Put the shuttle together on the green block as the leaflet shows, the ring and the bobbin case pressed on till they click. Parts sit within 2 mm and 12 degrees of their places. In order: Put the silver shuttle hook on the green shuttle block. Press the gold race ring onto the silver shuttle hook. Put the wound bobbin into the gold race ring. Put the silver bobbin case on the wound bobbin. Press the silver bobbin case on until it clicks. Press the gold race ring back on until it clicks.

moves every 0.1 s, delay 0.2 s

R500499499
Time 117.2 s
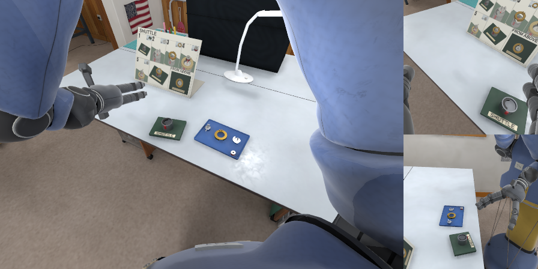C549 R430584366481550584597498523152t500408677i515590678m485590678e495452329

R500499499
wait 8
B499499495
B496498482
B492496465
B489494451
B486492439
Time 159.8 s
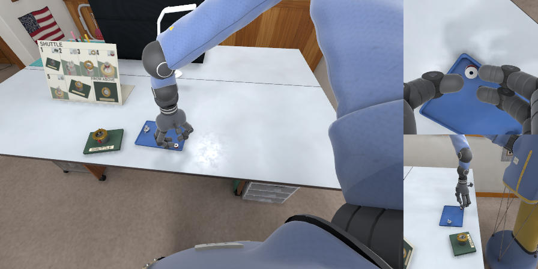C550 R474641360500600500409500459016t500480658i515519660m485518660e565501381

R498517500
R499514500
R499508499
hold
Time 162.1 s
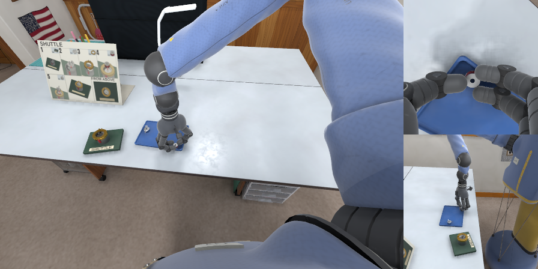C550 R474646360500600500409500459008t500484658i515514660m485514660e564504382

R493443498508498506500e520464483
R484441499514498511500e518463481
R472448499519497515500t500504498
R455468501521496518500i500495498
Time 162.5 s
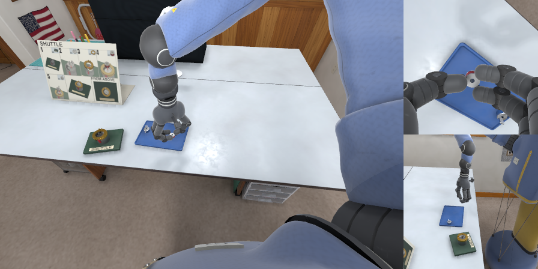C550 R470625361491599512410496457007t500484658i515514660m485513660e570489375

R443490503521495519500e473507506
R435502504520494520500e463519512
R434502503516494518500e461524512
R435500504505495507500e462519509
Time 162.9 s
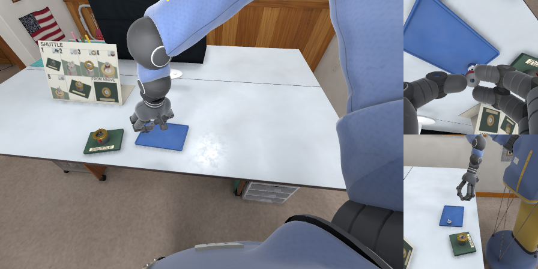C549 R447616363464585538416487448007t500484659i515513660m485513660e560488375

R434499506494495495500e458514504
R432498507486495486500e450515502
R435498507483495482500e439512496
R440500506483496481500e432509490
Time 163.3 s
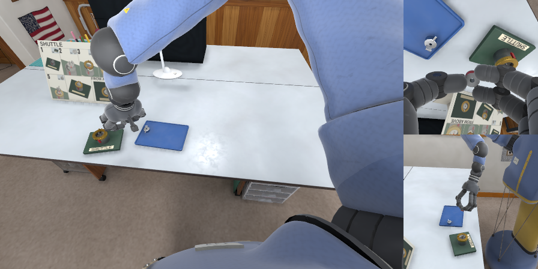C550 R420616366464588531419487443007t500484659i515513660m485513660e540493377

R447502504485497482500e429509485
R455507503487497484500e430513483
R466521503490498486500e436521484
R477534502492498488500e445528487
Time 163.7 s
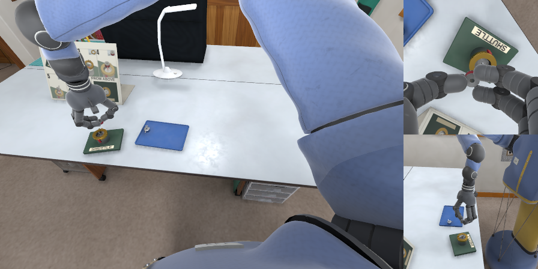C550 R398618368489599508420495440007t500484659i515513660m485513660e511497371

R489533500496499493500e467525494
R497522499499500498500e486518500
R501510499e496509501
R501502499
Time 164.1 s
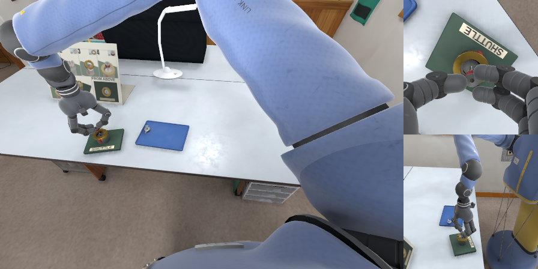C550 R393631368501600499421500439007t500484659i515513660m485513660e495506367

hold
hold
hold
hold
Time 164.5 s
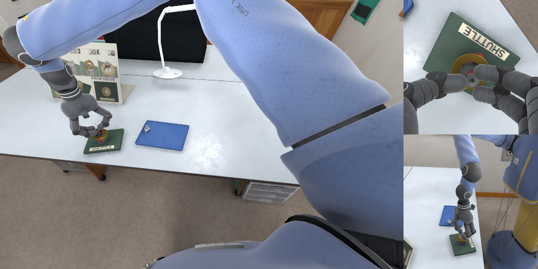C550 R392632368500600500421500439007t500484659i515513660m485513660e495506367

hold
R501499499
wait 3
R500499499500500499500
R501500499500500498500
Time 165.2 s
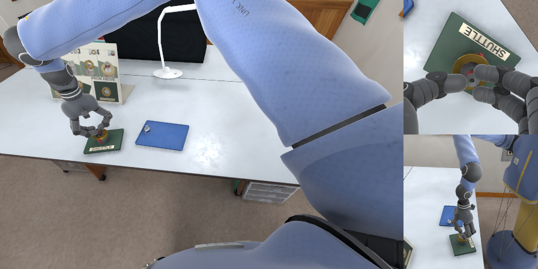C550 R393632368500600500421500439007t500484659i515513660m485513660e495506368

R501501499
R501503499
R500504499
R500505499
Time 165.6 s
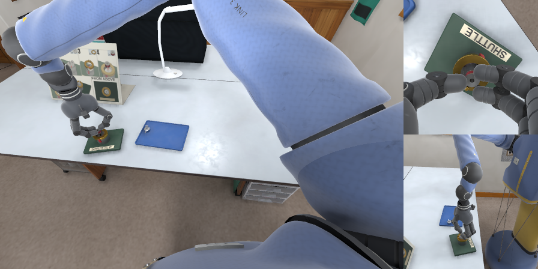C550 R393633368502600500421501439007t500484659i515513660m485513660e494507367

R500505499
R500504499
R500504499
R500504499
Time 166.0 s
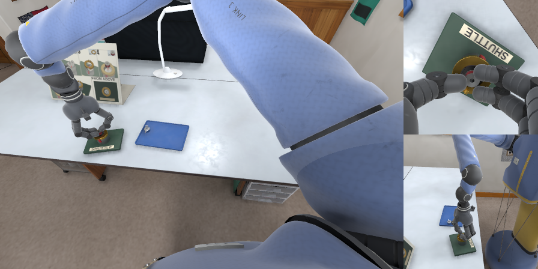C550 R393635368502600500421501439007t500484659i515513660m485513660e494508367

R500503499
hold
hold
Rt500503499i500498498m500498499
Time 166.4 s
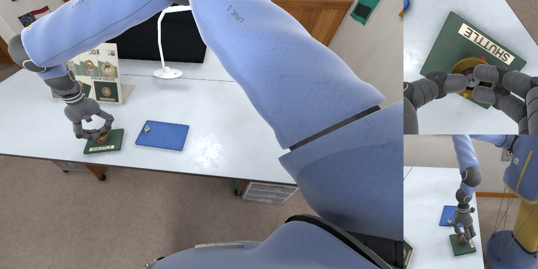C550 R393637368501600500421501439007t500484659i515513660m485513660e494509368

R501501499t500501500i500499500m500499500
R501500499t500499500i500501500m500501500
R501498499t500497500i500503500m500503500
R501488499
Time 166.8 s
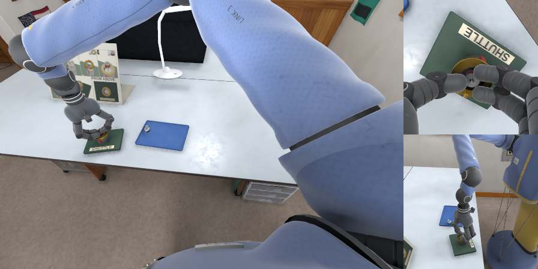C549 R393637368501600500421501439007t500484659i515513660m485513660e494509368

R504477500500501500500i500503500
R516470505500507500500t500501500
R530472509500514500500t500497500i500505500m500504500e530484509
R544482515500523500500t500495500i500507500m500506500
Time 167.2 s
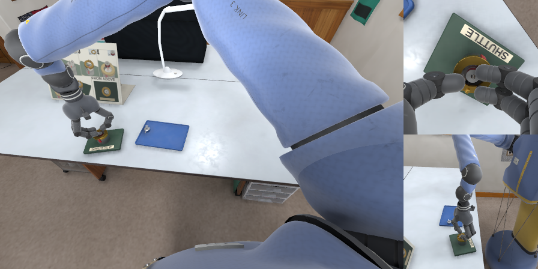C550 R395631368501600500420501441013t500481659i515516660m485516660e498505368

R554492518500531500500
R558500519500537500500i500503500
R557501520500539500500e554501516
R553504518500537500500e548495510
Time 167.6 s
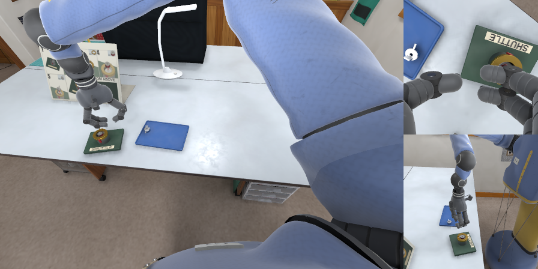C549 R414625375501600500403501474023t500477659i515522660m485521660e520505377

R547510514500533500500e543503510
R532523509500527500500
R515533505500520499500
R504532501500511499500
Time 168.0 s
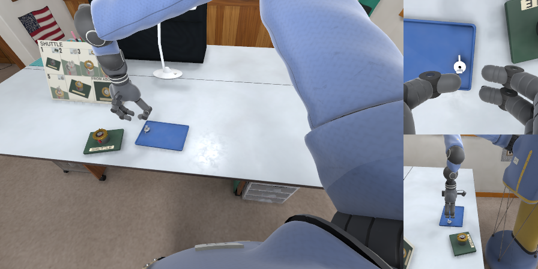C550 R435629383499600500404499526024t500476659i515522660m485522660e539506382

R500523499
R500511498
hold
hold
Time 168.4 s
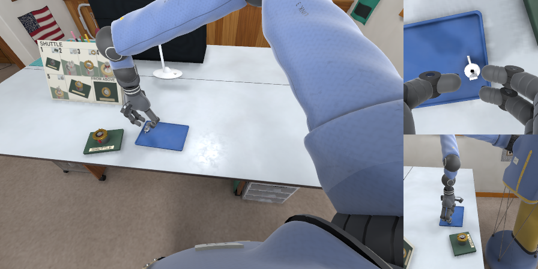C550 R438641383500600500408500540024t500476659i515522660m485522660e538514384

hold
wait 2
R499499499
R498499499
hold
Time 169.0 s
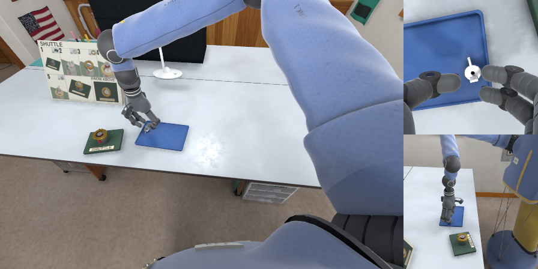C550 R437641383500600500408500539024t500476659i515522660m485522660e538515384

hold
hold
R500506499500502500500e499505501
R500513500500503500500e497510502
R500516500500502500500e496511502
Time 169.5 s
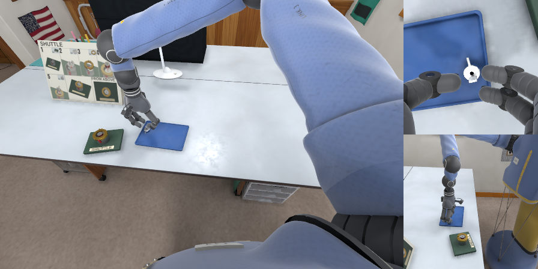C550 R437641383500600500408500539024t500476659i515522660m485522660e538515384

R499513500e497511502
R499507499
hold
hold
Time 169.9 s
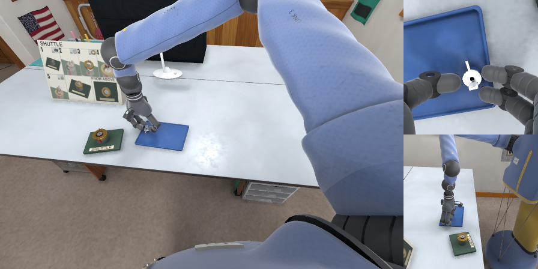C550 R437647384500600500409500542024t500476659i515522660m485522660e537518385

R500499499t500506500i500496500m500496500
Ri500495500m500495500
Rt500506500i500495500m500495500
Rt500500499i500499500m500495500
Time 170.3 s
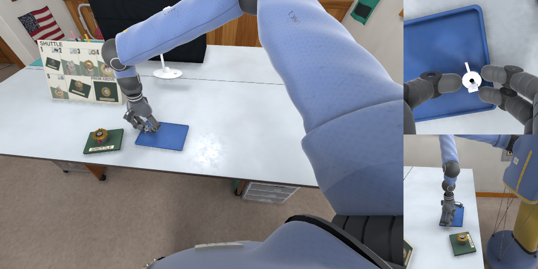C550 R437648384500600500409500542017t500480659i515520660m485519660e537518385

Rt500500499i500498499m500498499
Rt500506496i500493497m500494497
Rt500510495i500491496m500493496
hold
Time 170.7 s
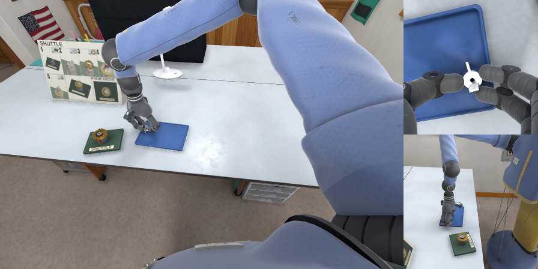C550 R437648384500600500409500542015t500481658i515519660m485517660e537518385

Rt500510495i500490496m500492496
Rt500511494i500490495
Ri500489495
Rm500491495
hold
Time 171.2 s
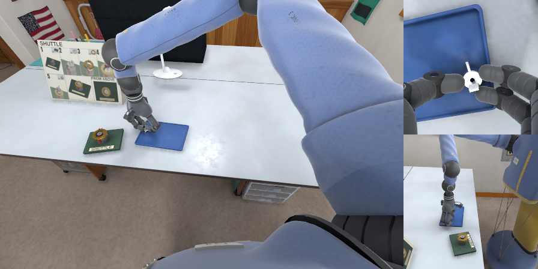C550 R437647384500600500409500542015t500481658i515519661m485517660e537518385

Rt500512494i500488494
R499498499m500490495
R499495499t500512493
R499484499
R499472499501498500500t500513493i500487494m500489494
R498464498501486500500e502473493
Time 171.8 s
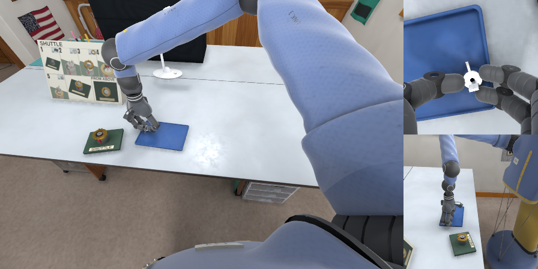C550 R437646384500600500409500542014t500481659i515519661m485517660e538517384

R496462497501472501500
R493465497501463501500t500514492i500486493
R492472496501459500500m500488494e496473490
R487481495502457500500e489475489
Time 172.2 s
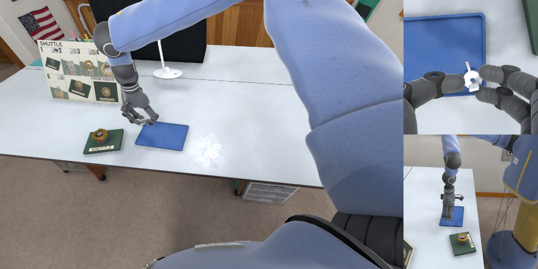C550 R436632383498600501401498516014t500481659i515519661m485517660e539504381

R482488493502458501500i500486492e485481490
R480494492503457501500e482486491
R480497492503457500500e481488491
R480498491503458500500e480489491
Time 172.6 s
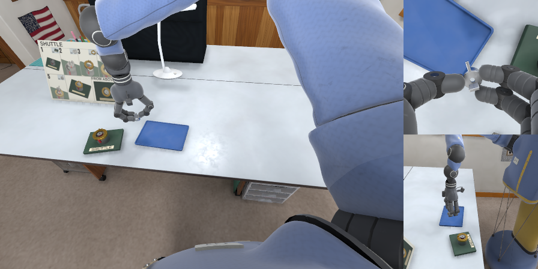C550 R430625381496600502411498454014t500481659i515519661m485517660e533495376

R480499491503457500500e481489490
R480498492504457500500e481488489
R480499492505457500500e482488489
R480498492505458500500e481488488
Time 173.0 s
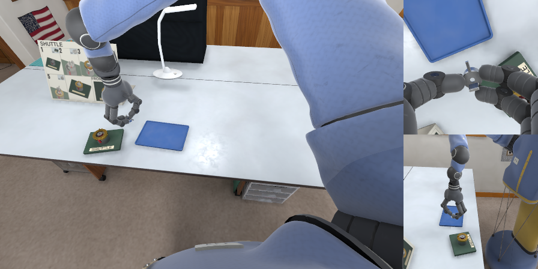C550 R422625378495600504455501410014t500481659i515519661m485517660e524489371

R480499491505457500500e480487487
R480499491505457499500e479488486
R480498492505457499500e478488485
R479499491505457499500e478489484
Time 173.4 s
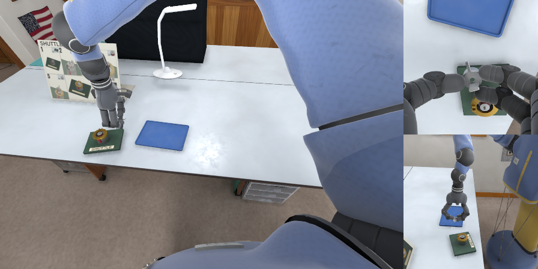C550 R414625375491599507517508402014t500481659i515519661m485517660e515483365

R478498491506458499500e476489483
R476499490506458499500e474490482
R475498490506458498500e478498488
R475499489506463498500e482507495
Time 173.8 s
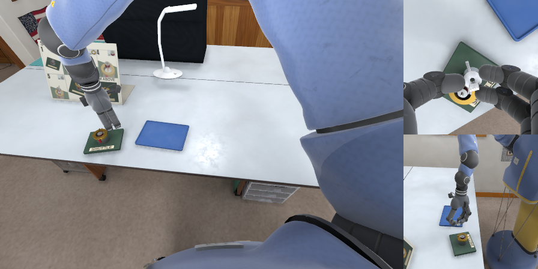C550 R405625372489599508571514431014t500481659i515519661m485517660e505477357

R477502491505470499500e486513501
R481507493503480500500e489519507
R487512494502490500500e491520508
R494509496
